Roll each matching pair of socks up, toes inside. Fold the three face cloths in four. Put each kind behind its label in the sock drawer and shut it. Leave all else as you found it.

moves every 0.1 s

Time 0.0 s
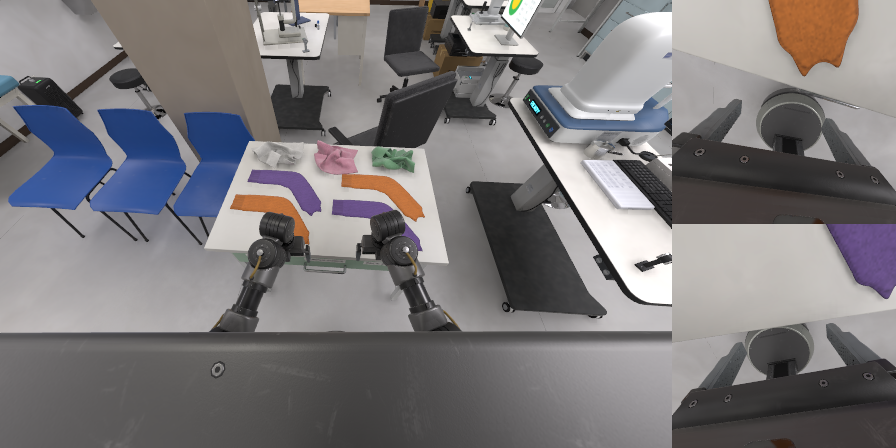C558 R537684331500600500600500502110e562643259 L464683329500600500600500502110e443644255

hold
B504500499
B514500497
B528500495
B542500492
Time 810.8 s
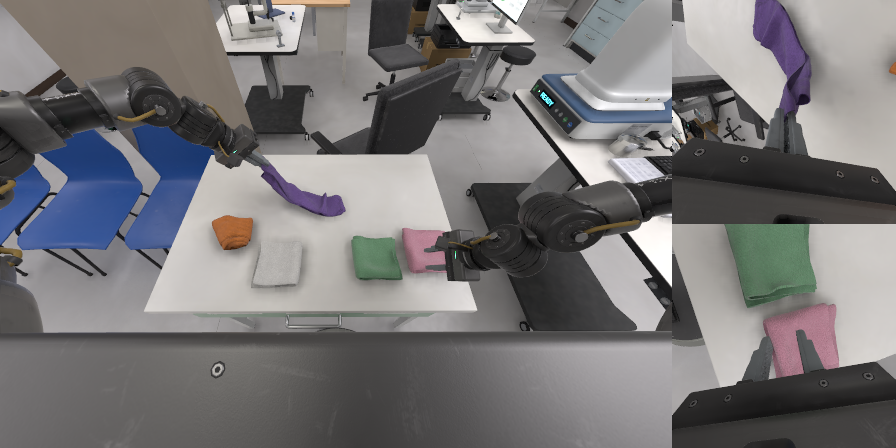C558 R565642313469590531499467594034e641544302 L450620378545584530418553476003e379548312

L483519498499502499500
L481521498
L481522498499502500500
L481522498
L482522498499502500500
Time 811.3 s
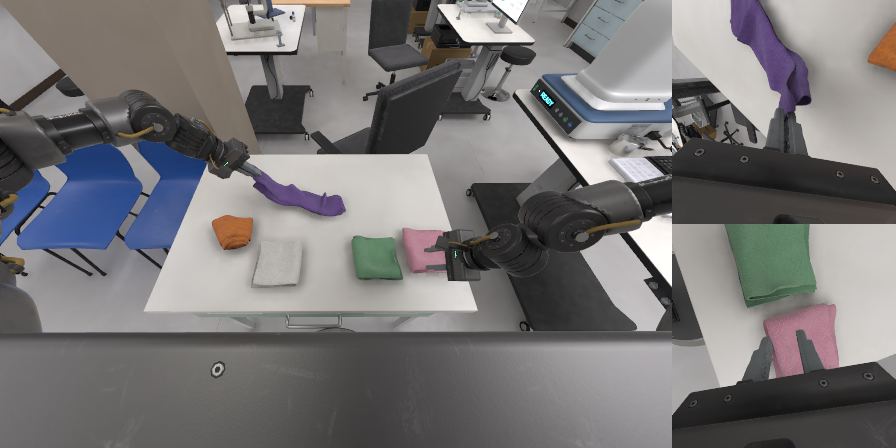C558 R565641313469590531499467594034e641544302 L440631377547584527418553477003e376553309

L482522497499502500500
L481522498499502499500
L481523498499502499500
L481523497499502500500
L483523497499502500500
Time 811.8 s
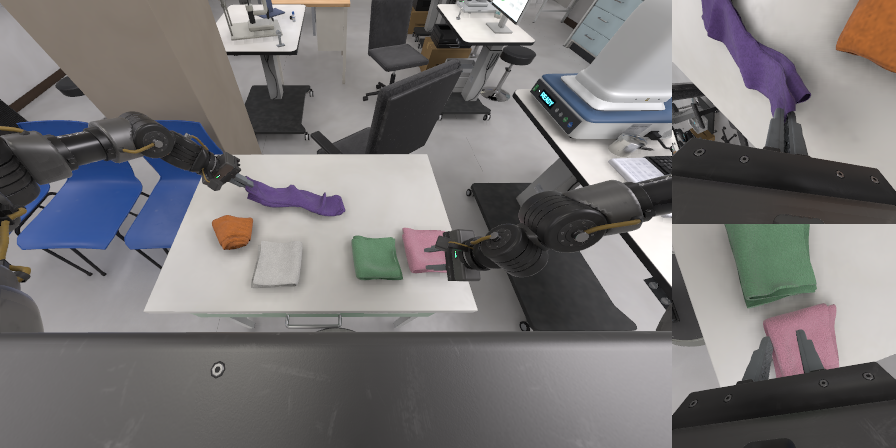C558 R565641313469590531499467594034e641544302 L431642376549584524418553480003e374558307

L483523497499502500500
L482522497499502500500
L481520497499502500500
L479519497498502500500
L479516497498502500500
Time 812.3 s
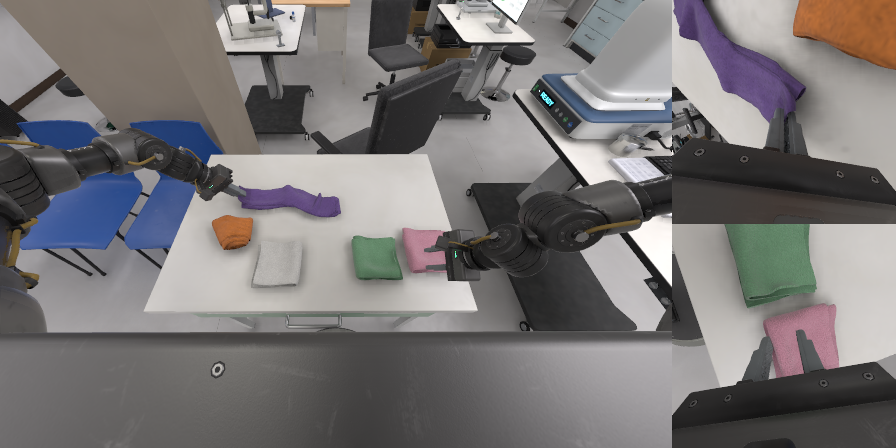C558 R565641313469590531499467594034e641544302 L422652375550584520417553481003e374563306

L481513496499502500500
L485509497499502500500
L491504499
L497501500
hold
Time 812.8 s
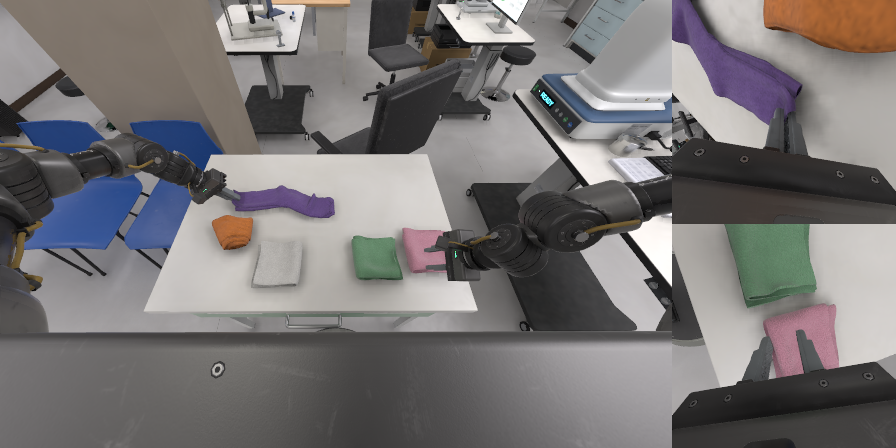C558 R565641313469590531499467594034e641544302 L417656374551585517417553482003e374565306

hold
hold
L502499500500500500510
L505497501500500500525
L507495501
L505493501500500500517
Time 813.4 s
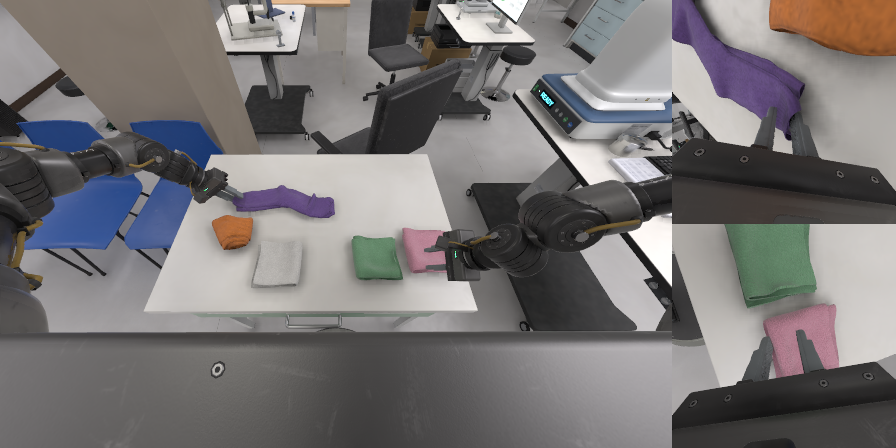C558 R565641313469590531499467594034e641544302 L418655374550585517417553482028e374565306

L502491500
L500489500
L498487499
L496487498
L494485498e495486496
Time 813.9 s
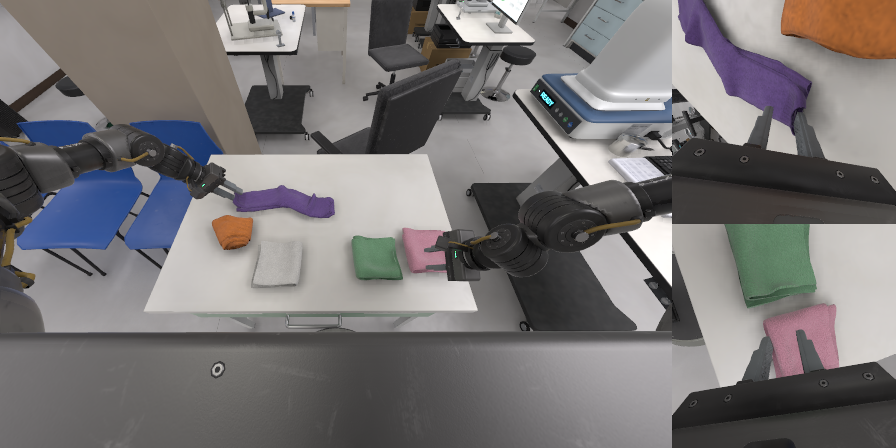C558 R565641313469590531499467594034e641544302 L418649374550585517417553482030e373562305

L492484497500500500503e493488495
L491486497e493491496
L493490497e495493495
L495494498e497495497
L498497499
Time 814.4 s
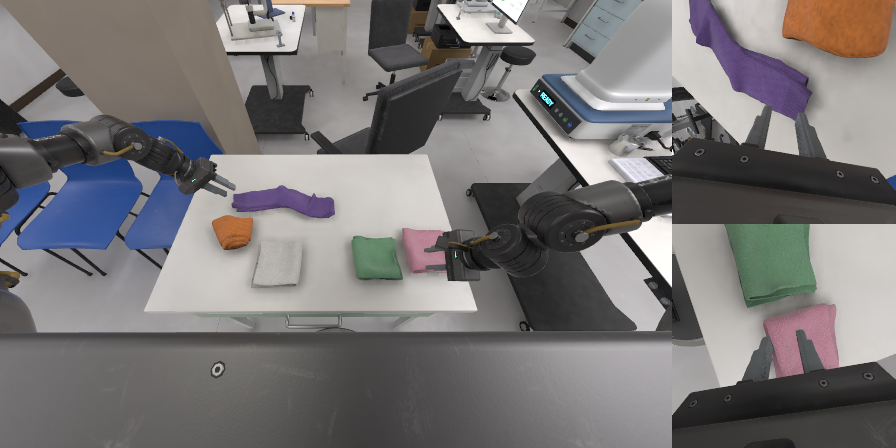C558 R565641313469590531499467594034e641544302 L415644373550585518417553483033e370557303

hold
hold
hold
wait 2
L508498502500501503500
L517496503500502507506
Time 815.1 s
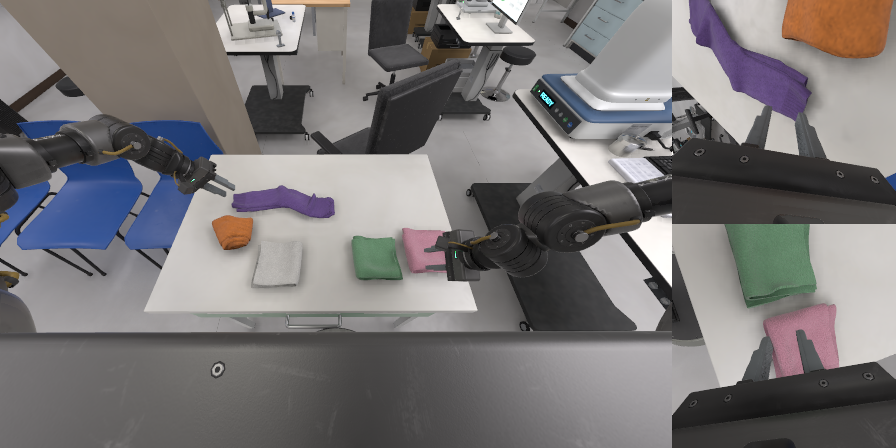C558 R565641313469590531499467594034e641544302 L415643373549585517416552483033e370557303

L530493504500504512500
L537493503499505515506
L542494503499504515500
L544497502499503513500
L544499500500503510500
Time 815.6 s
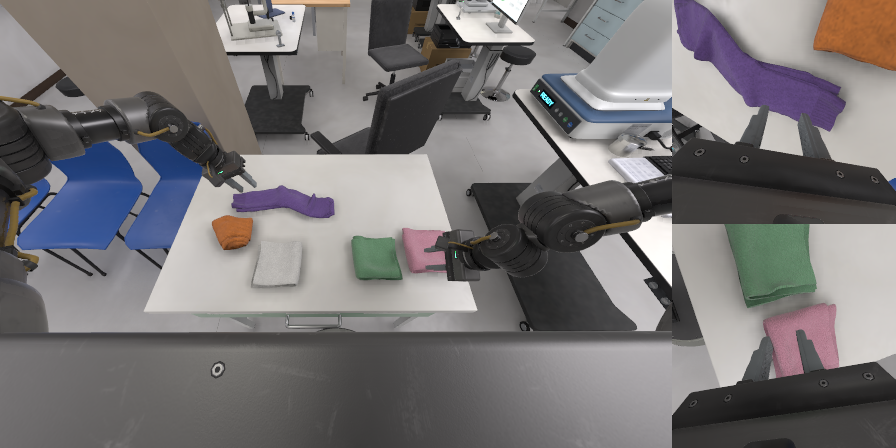C558 R565642313469590531499467594034e640544302 L433641374531594514406532488041e383551315

L545500498500503509500
L546500496500503509500e539493523
L547500495501503509504e542493521
L546499494501503509500e544494519
L546499494501502508504e547495517
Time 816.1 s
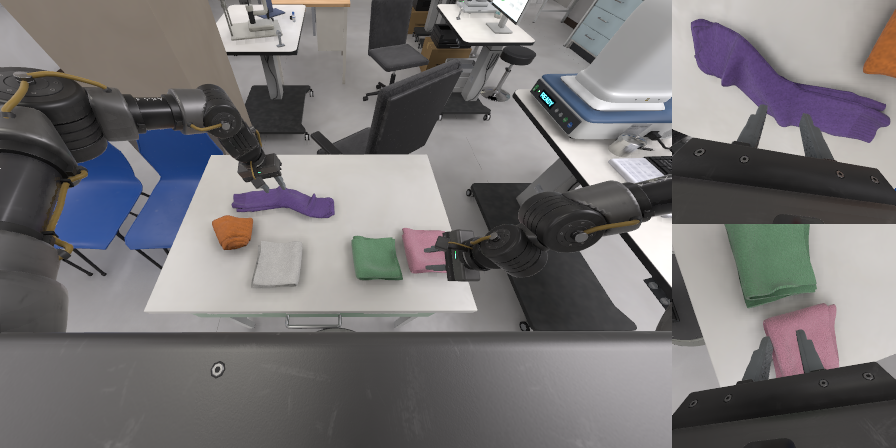C558 R565642313469590531499467594034e640544302 L456641373517598513402518493045e402549326

L545500494500502508500
L545501495500503508500
L549502495501503508500
L553505494501503508500
L555509493501503508503
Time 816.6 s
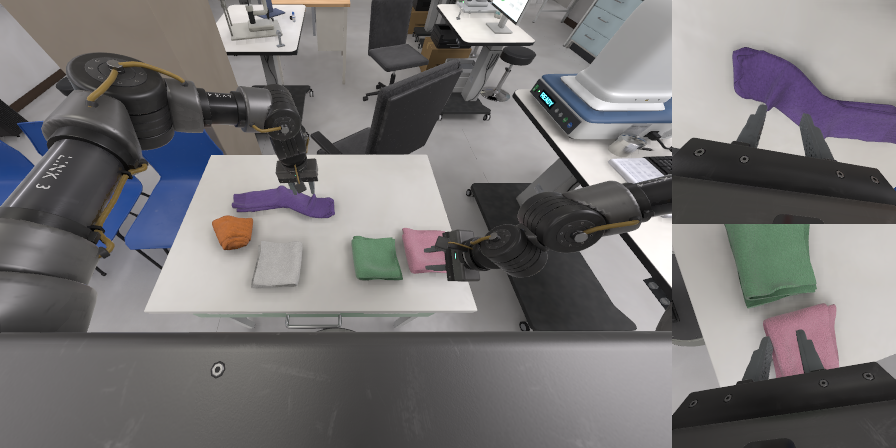C558 R565642313469590531499467594034e641544302 L477642371505599513400505497046e429548332

L552513493501503508500
L541516494501503508500
L529519496501503508500
L514520499501502505500
L505521499
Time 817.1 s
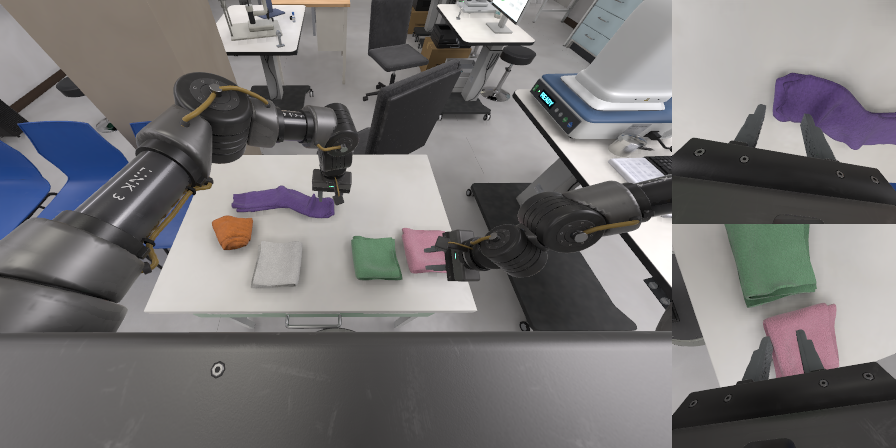C558 R565642313469590531499467594034e640544302 L498650368492599514400491502049e456555331

L500514500
hold
hold
hold
L499501500
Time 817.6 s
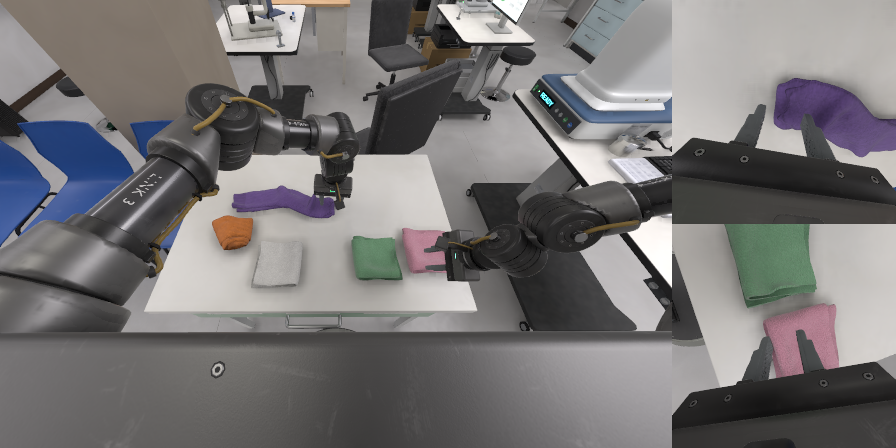C558 R565642313469590531499467594034e641544302 L498654368492599514400491502049e457557331

L498503500
L498505500500500501500
L499505500
L500504499
L499503500
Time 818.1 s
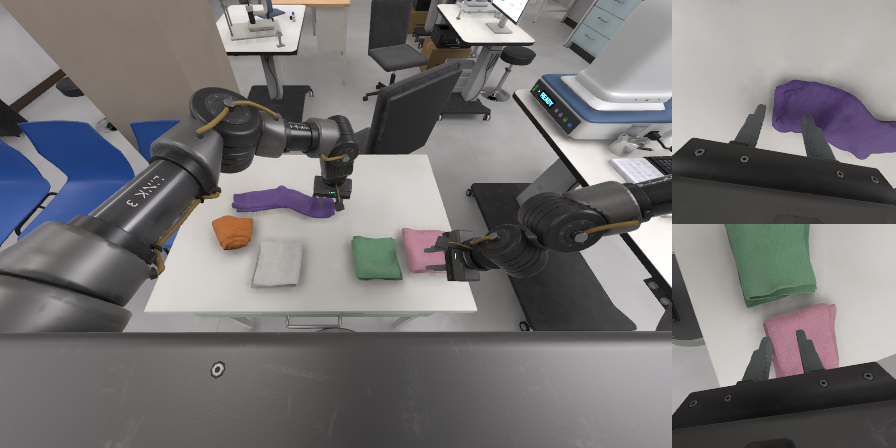C558 R565642313469590531499467594034e641544302 L497656368491599514400490502049e458559331

L499502500
hold
hold
hold
L500501499
L500504500
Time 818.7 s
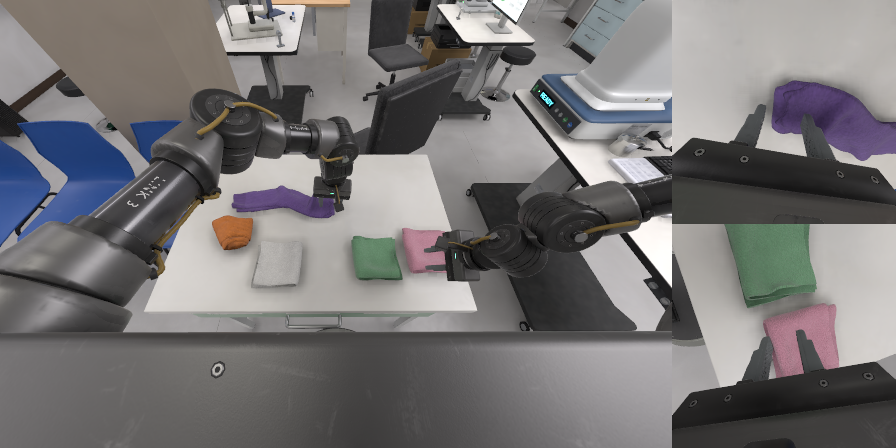C558 R565642313469590531499467594034e641544302 L497656368491599514400490502049e458559331

L500506500
L500506500
L500505499
L500505500
L500500500
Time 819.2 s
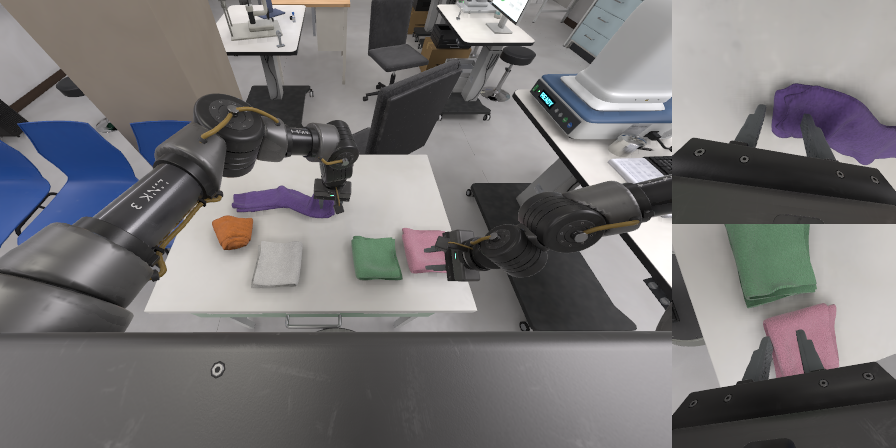C558 R565642313469590531499467594034e641544302 L497659369491599515400491502049e458561331

hold
hold
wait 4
L500501500
L499501500500500500495
L498502500
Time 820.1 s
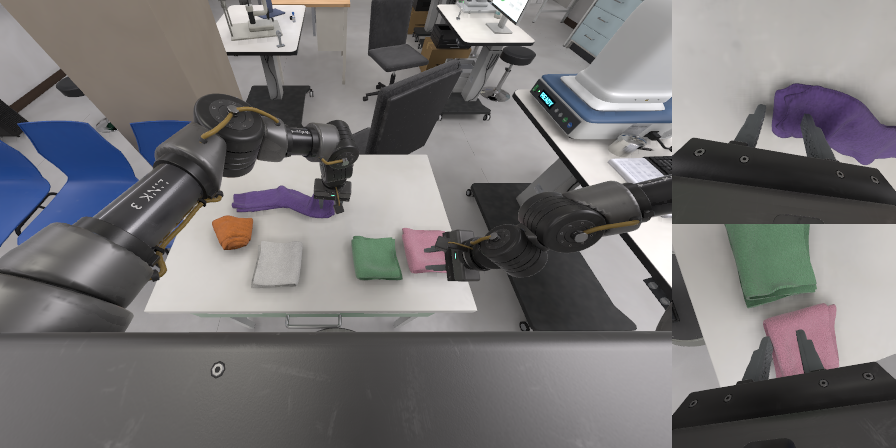C558 R565642313469590531499467594034e641544302 L497658368491599514400491502049e458561330

L497502500499500501490
L496502500499499502500
L496502501500499503496
L495502501501500503500
L495502501501500503494
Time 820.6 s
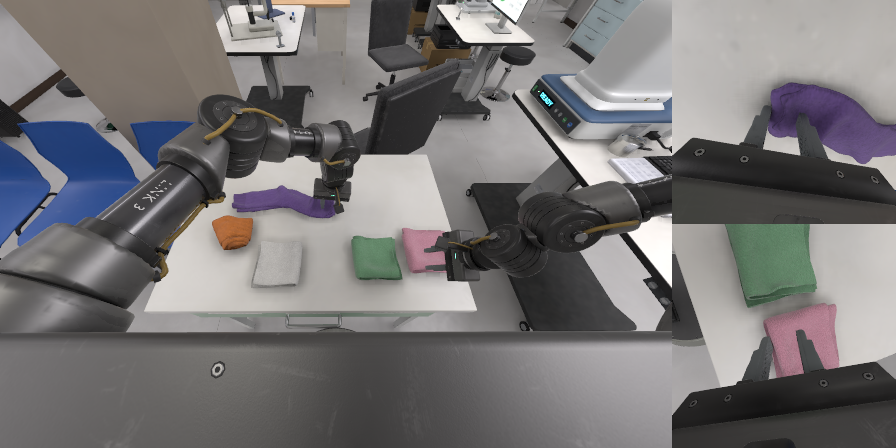C558 R565642313469590531499467594034e640544302 L496659368488598514401488502030e459561330

L494502501500500503500
L494502501500500504495
L493502501500500505500
L495502501500500505494
L494502501500500506500
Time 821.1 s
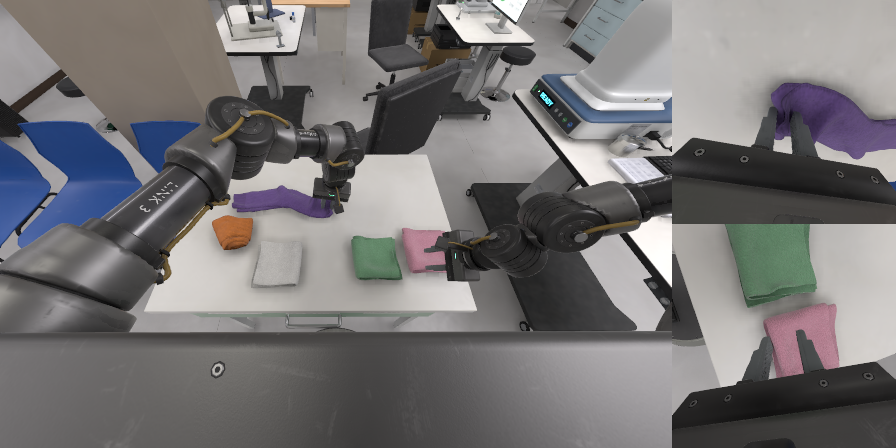C558 R565642313469590531499467594034e640544302 L495658369483598514402482502020e462561330

L495502500501500507495
L494501500501500506500
L496501500500500503493
L494501500500500502492
L494500500
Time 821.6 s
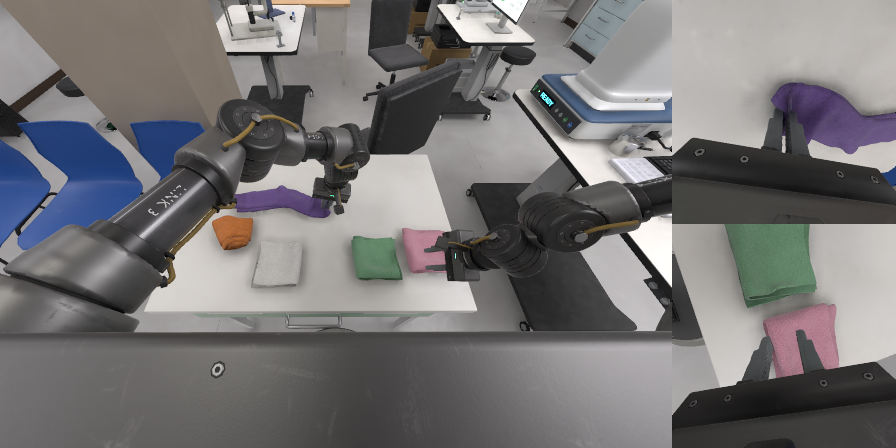C558 R565642313469590531499467594034e641544302 L493658368476596514403476502006e466562328

L496501500
L498501501
hold
hold
L500502500
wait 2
L501498498500503499500
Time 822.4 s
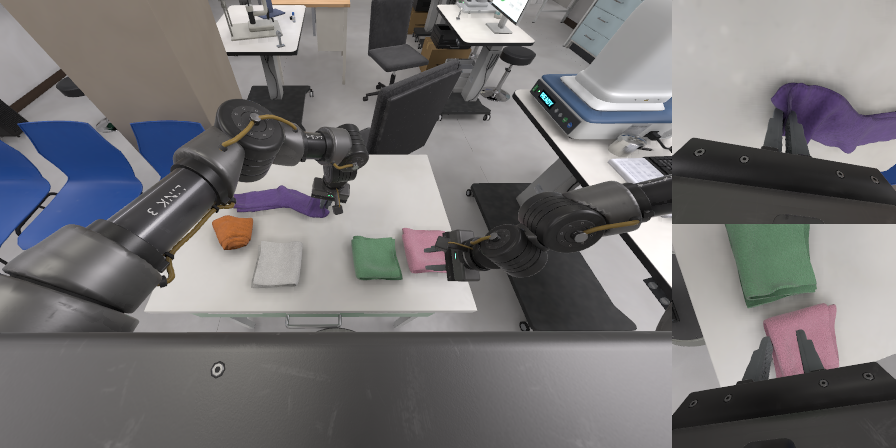C558 R565642313469590531499467594034e641544302 L492659369476596514403475502006e466562329

L502495496499506498500
L502492493499509497500
L502491490499512496500
L502493487500514496500
L501496486500515497500
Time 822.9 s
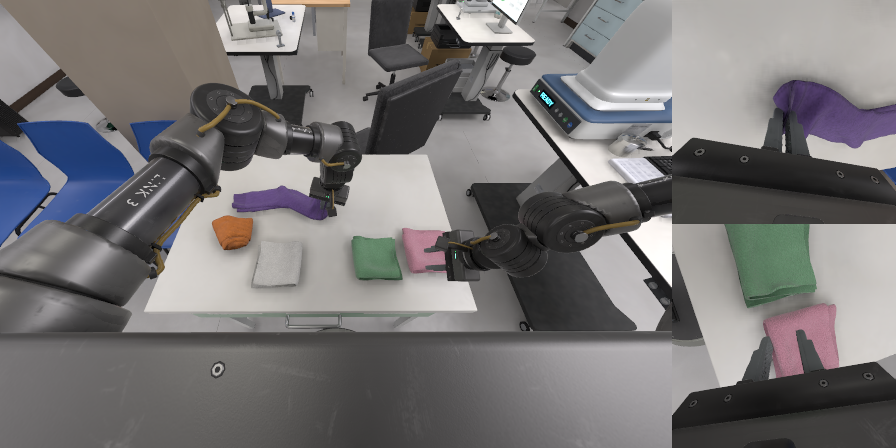C558 R565642313469590531499467594034e641544302 L493655365483597517404480518006e458557331

L500499484499515498500
L499499484499515499500
L498499484499515499500
L498499483499515499500
L496501483499514499500
